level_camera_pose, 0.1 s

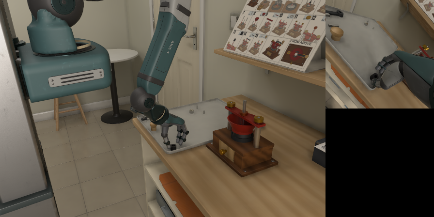R 20 496 824, 3 100 2, 82 -4 56, 29, tips 15 25 125, 24 69 125, 6 68 125. Base. Camera 525, -2 40 92, 100 4 0
R505624456503600502582496556029t500500500i500500500m500500500 B500500500

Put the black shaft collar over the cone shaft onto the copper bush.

R505626456503600502583496556029m500501500
